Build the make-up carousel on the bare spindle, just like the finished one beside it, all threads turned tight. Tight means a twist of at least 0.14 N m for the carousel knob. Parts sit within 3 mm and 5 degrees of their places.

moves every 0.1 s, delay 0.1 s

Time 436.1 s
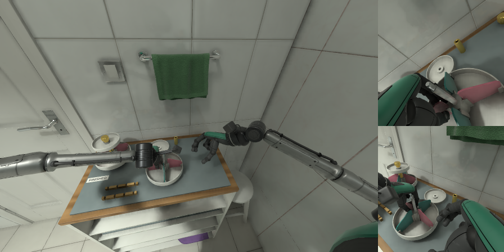C536 R512598334449582472452500588051t515514624i524580626m506580626r490540566l479539559e612570271 L465621341501600503527502404008t514465625i524439627m506444624r489458557l478459552e400545276

Lm500491501r500501504l501502503
Li500497499m501492501l500501502
Ll501502503
Lr500500502l501501503
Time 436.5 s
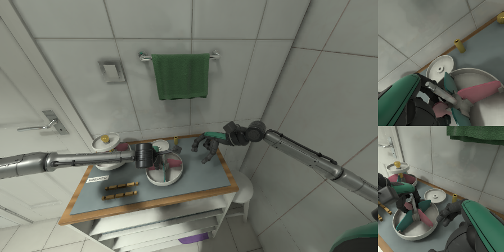C536 R512598334449582472452500588051t515514624i524580626m506580626r490540566l479539559e612570271 L465621341501600503527502404023t514472624i523433625m506435625r490459561l478460555e400545276

hold
Lr500500502
Lr500500502l500500502
Lr500500502
L500499500r500500502
hold
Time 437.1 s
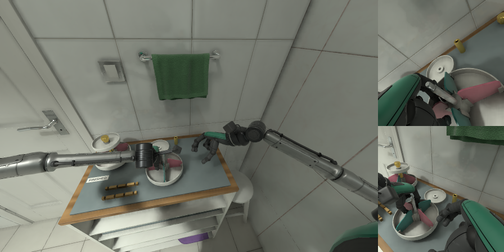C536 R512598334449582472452500588051t515514624i524580626m506580626r490540566l479539559e612570271 L465621341501600503527502404024t514472624i523433625m507434625r490459565l478462559e400545276

hold
hold
R492506520500507499500t500502500i500498500m500498500
R483513540500515499500t500508499i499495499m500496499r500500499l500501499
R478516551500519499500t500503500i500498500m500498500r500501500l501500500
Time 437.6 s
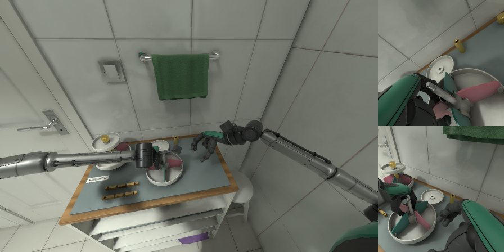C536 R508600342448582477461501592047t515516624i524578626m506578625r490540566l478539559e607574275 L465621341501600503527503404024t514472624i523433625m507434625r490459565l478462559e400545276

R478516552501519499500r500500501 L500497500e500495501
R479516551501519499500t500498500i500501500r500500501l500500501 L500487500e500490501
R479516550501519499500 L500476499
R479515550501520499500t500499500 L500468499
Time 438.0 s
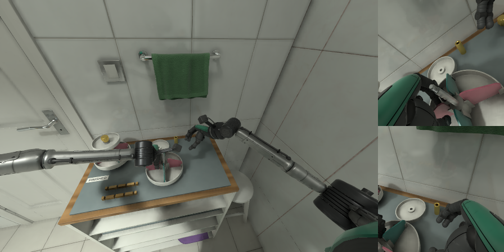C536 R500607363445583491486501599045t515517624i524577625m506577626r490540566l478539560e591582284 L465616341501600503527503404024t514472624i523433625m507434625r490459565l478462559e399542276

R478516551501520499500 L498467497500501499500
R477516551501520499500 L486467491500505492500
R479515548501518499500 L473471482500511484500
R486509530501512499500 L460479472500516477500e445496424
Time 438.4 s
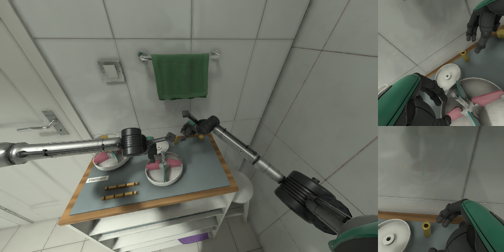C536 R491614384445583506512501599046t515516624i524577625m506577626r490540566l478539560e570584292 L461603337512599503520500402024t514472624i523433625m507434625r490459565l478462559e388538265

R493503511 L455488466500519473500e451501411
R500499501501502499500 L459492468500517474500e467502420
L467494475500514478500
R502500501 L472495481500512480500
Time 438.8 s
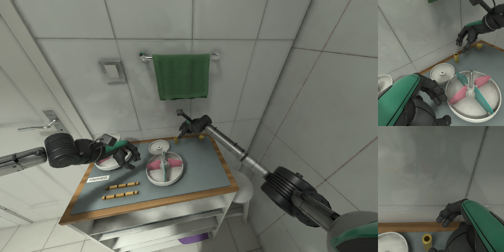C536 R490615387446584509516500599046t515516624i524577625m506577626r490540566l478539560e567584295 L446599325544589496496498400024t514472624i523433625m507434625r490459565l478462559e375538235

L476497485501510484500
L485497492501506490500
hold
hold
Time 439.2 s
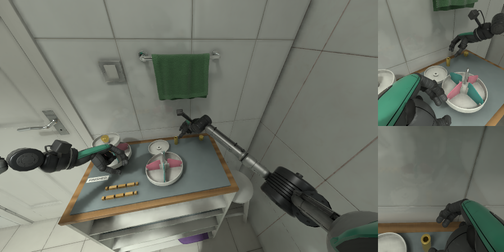C536 R490615387446584509517500599046t515516624i524577625m506577626r490540566l478539560e567584294 L440598321557582492486500401024t514472624i523433625m507434625r490459565l478462559e373539226

hold
L500501500
Rt500501500i500499500m500498500
R496506500t500505500i500495500m500494500
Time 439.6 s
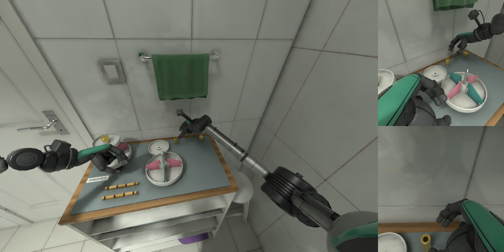C536 R490615387446584509517500599046t515516624i524577625m506577626r490540566l478539560e567584294 L440598321557582492486500401024t514472624i523433625m507434625r490459565l478462559e373539226

R493514500
R491519501t500504500i500495500m500494500
R490519502t500504500i500495500m500494500
R490517502i500495500m500494500
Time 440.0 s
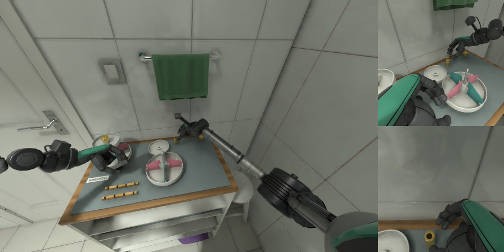C536 R486622388446584509517500599034t515522624i524571625m506569626r490540566l478539560e563585294 L440598321557582492486500401024t514472624i523433625m507434625r490459565l478462559e373539226

R491514501t500504500i500495500m500494500
R493510500t500504500i500495500m500494500
R495507500t500504500i500495500m500494500
R497504500t500504500i500495500m500494500
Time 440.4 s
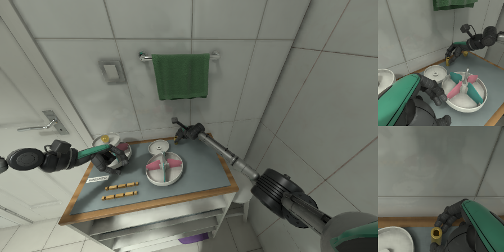C536 R483626388446584509517500599022t515526624i524564625m506562626r490540566l478539560e560586294 L440598321557582492486500401024t514472624i523433625m507434625r490459565l478462559e373539226

Rt500504500i500495500m500494499
Rt500499500i500495500m500499499
Ri500495500
Rt500504499i500499499m500498499
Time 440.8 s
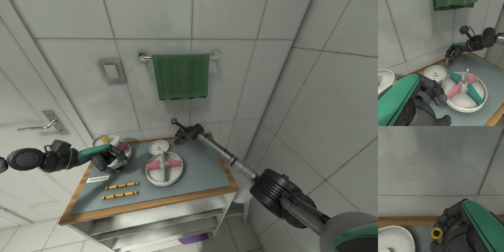C536 R483627388446584509517500599018t515526625i524559626m506559625r490540566l478539560e559586294 L440598321557582492486500401024t514472624i523433625m507434625r490459565l478462559e373539226

Rt500510498i500499499m500496499r500500499l501500499
Rm500496499r500500497l501500497
Rt500509498i499497499m500496499
R500499500i499495499m500495498r500500497l501500497
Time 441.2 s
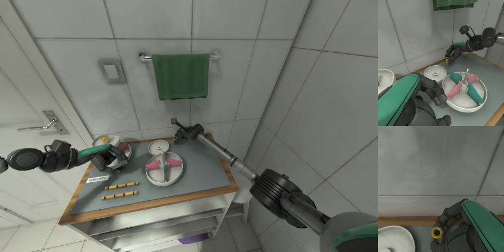C536 R483627388446584509517500599016t515528624i524560625m506558625r490540564l479539557e559586294 L440598321557582492486500401024t514472624i523433625m507434625r490459565l478462559e373539226

R500488498t500509498r500500497l501500497
R499473495r500500497e509495504
R497463483500498499500t501509498m499495498r500500497l500500498
R494460470500496498500t501510498m499494498r500500497l500500498
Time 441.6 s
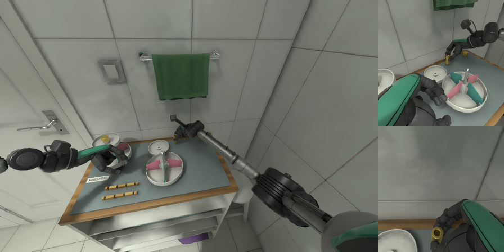C536 R482618385447584509516500599016t515528624i524559626m506558625r490540560l479539554e562585294 L440598320557582492486500401024t514472624i523433625m507434625r490459565l478462559e373539226

R493461461500495498500t501511497i499495498l500500498
R492461458500495498500t501512497m500494497r500501498l500501498
R491461457500495497500
R491461457500495497500r500501498
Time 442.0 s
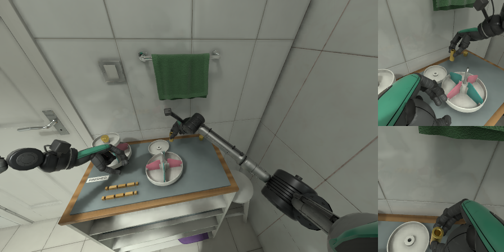C536 R479602369449586506510499600015t516529624i524559625m506558625r490541558l479540552e568586293 L440598321557582492486500401024t514472624i523433625m507434625r490459565l478462559e373539226

R491461458500495497500r499501499l500501499e504494504
R491463458500495497500e502493506
R491473456500495497500
R490487454500495497500m500493497r500502499l500501499
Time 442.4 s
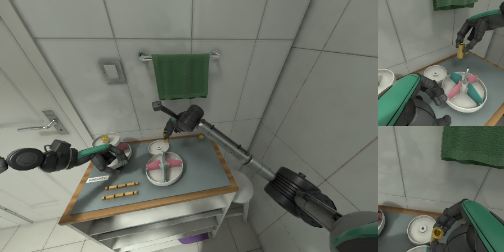C536 R476588351452588504503497600015t516529624i524559625m506558625r490541557l478541551e569584294 L440598321557582492486500401024t514472624i523433625m507434625r490459565l478462559e373539226

R492500464500496498500
R495506477499497499500
R498507490t500510498i499496499m499494498
Rt500508498i499497499m499495498
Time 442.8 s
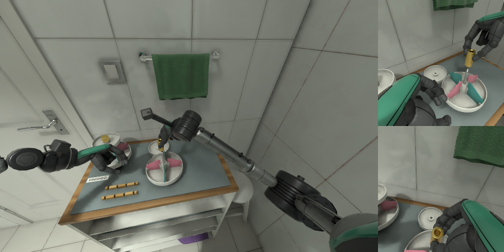C536 R474589340454589502499498600015t516528624i524559625m507558625r490543556l478542550e569586292 L440598321557582492486500401024t514472624i523433625m507434625r490459565l478462559e373539226

R500501500l500500501
hold
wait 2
R502500502499500500500
R503502504498500501500
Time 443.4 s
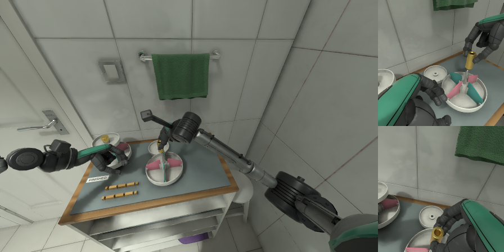C536 R474589340454589501499498600016t516528624i524560625m506558625r490543556l478542551e569586292 L440598321557582492486500401024t514472624i523433625m507434625r490459565l478462559e373539226

R502501504
R501501502
R500503500
R500506500
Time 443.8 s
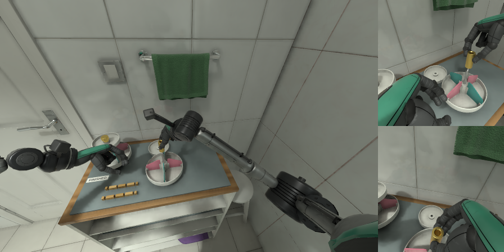C536 R475590341453588500499500600016t516528624i524560625m506558625r490543556l478542551e570586291 L440598321557582492486500401024t514472624i523433625m507434625r490459565l478462559e373539226

R500508500
R500507500
R500504499
hold
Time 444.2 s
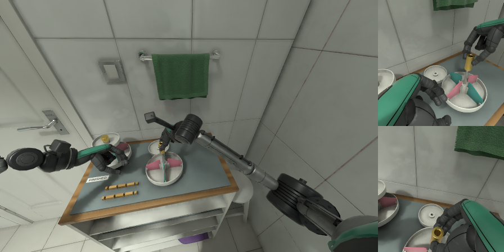C536 R474593341453588500499500600016t516528624i524560625m506558625r490543556l478542551e570587290 L440598321557582492486500401024t514472624i523433625m507434625r490459565l478462559e373539226

R500500500
hold
R500502500
R500514500
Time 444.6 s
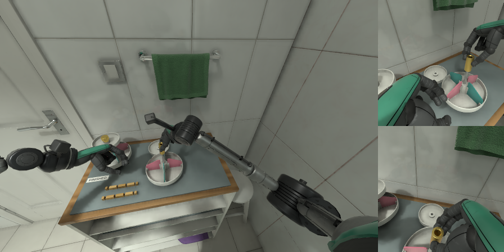C536 R474593341453588500499500600016t516528624i524560625m506558625r490543556l478542551e570588290 L440598321557582492486500401024t514472624i523433625m507434625r490459565l478462559e373539226

R500528500t499508498m500494497
R501537500e508508489
R501535500e508507489
R501527500e505505492
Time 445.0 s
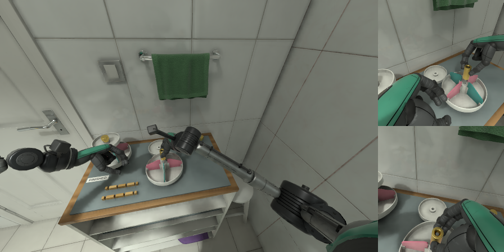C536 R474606341453588499499500600016t515528624i523559625m506557625r490543556l478542551e573591286 L440598321557582492486500401024t514472624i523433625m507434625r490459565l478462559e373539226

R500516500t500510498
R500507500
Rl501500500
Rt500512497m500494497
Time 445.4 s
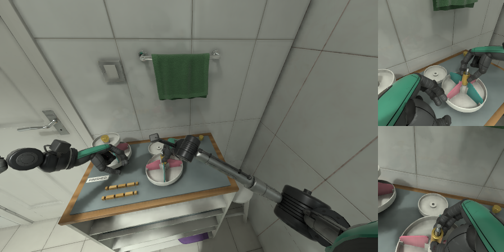C536 R474610341453588500499500600016t516528625i523559625m506557625r490543556l478542551e573591285 L440598321557582492486500401024t514472624i523433625m507434625r490459565l478462559e373539226

Ri500496499m500493497
hold
Lt500508502i501490501m500496501r500501502
Rm499493496 Lt499528501i500474499m500479500r500500513l501501504
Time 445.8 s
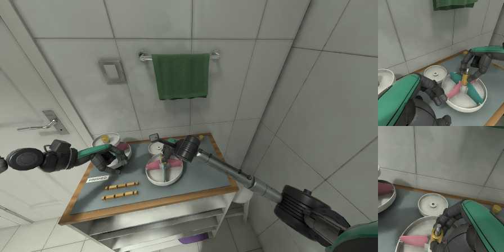C536 R474610341453588500499500600015t516528624i524559625m507557625r490543556l478542551e574591285 L440598321557582492486500401027t514474624i524431626m507433625r490460566l478462559e373539226

Lt499545495i499450489m499460496r497475542l499493530
Lt501552483i498453485m498449486r496434545l494459545
Lt501536483i497465483m498458483r496415522l488422525
Lt500519487m498476487r501438498l490426497
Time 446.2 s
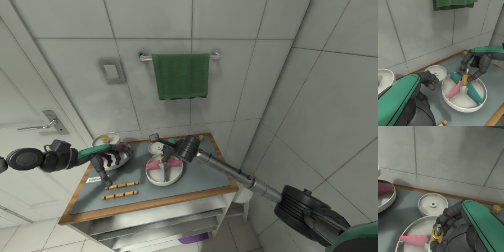C536 R474610341453588500499500600015t516528624i524559625m506557625r490543556l478542551e574592285 L440598321557582492486500401096t515530613i522377612m505380615r486400616l472422606e373539226

Lt501506495l497455479
Lt501503497m500497498r501489494l501484485
Rt500509498i499498499m500494497 L501501504501501501500t501497503i500503503m500503503r500500502l503498498
Rt500503499i500499499m500498499 L508507522505509506500t500495504i500505504m500505504l502501502
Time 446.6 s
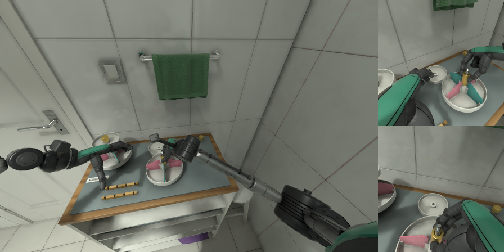C536 R474610341453588500499500600015t516528624i524559625m507558625r490543556l478542551e574592285 L440598321557582492486500401096t516536608i521371608m504371609r487371606l470377586e373539227

Rt500499500i500501500m500501500 L515514543508518511500i500505504m500505504
Rt500498500i500501500m500501500 L520517555510524514500t500497501i500502501m500501500
R501498502t500498500i500502500m500502500 L521518558511525514500t499500500i500501501m500501501l500501501
R505484500t500498500i500503500m500503500 L521518557511524514500t500500499
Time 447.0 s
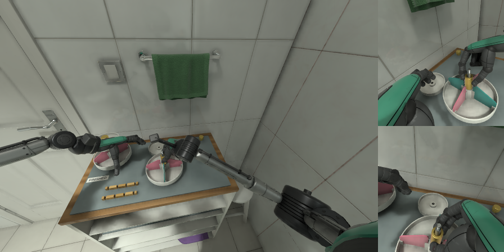C536 R475610341453588499499500600019t516525625i524561625m507559625r490543556l478542551e574591284 L446605340539591488457507410096t515531611i521376611m504375612r487375610l471380589e380543251

R512471499500499500500t499495500i500507500m500508500r500499501l500499501 L521518555511524515500t500497502i500502501
R528470496500493502500t499493500i500510501m500512501r500500503l500500503 L521518555512524515500t500500501i500501501
R543478494499486503500t499496500r500499504l500499504 L520518554512523514500t500499501
R547488492499483504500t499500500i500505500r500497505l501497504 L518516548511521513500t500497501i500502501m500501500
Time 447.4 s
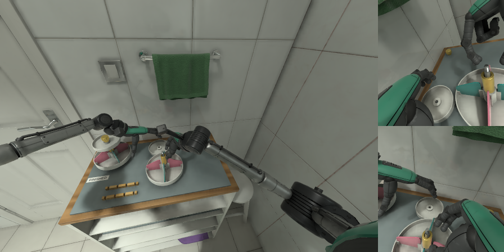C536 R485600340452587495490500599036t515520625i524570626m507570626r490542559l478541554e584587284 L454613363517598493428507431096t515530612i521377612m504376613r487375610l471381591e400550275

R544494492499483505500r500497504l501498505 L516513541509518512500t500501500i501500500m500499500
R542497491499482505500t500501500r500498504e550473479 L512512535508515510500t500502499
R548497490498479505500r500500502l500500502 L507507522505509506500i500498499m500499500
R552497490498478505500r500500502l500500502 L502503508t500501499
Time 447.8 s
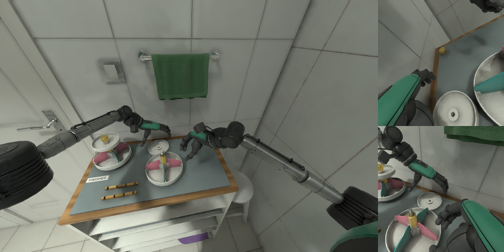C536 R503598335449584480464501593036t515521625i524572625m507572626r490539564l479539558e605577275 L458618377503600500414503449096t515531612i521377612m504375613r487375610l471381590e421553287

R536497494499486504500
R514498498500494502500r500501502 L499499500501500500500
L499500500
hold
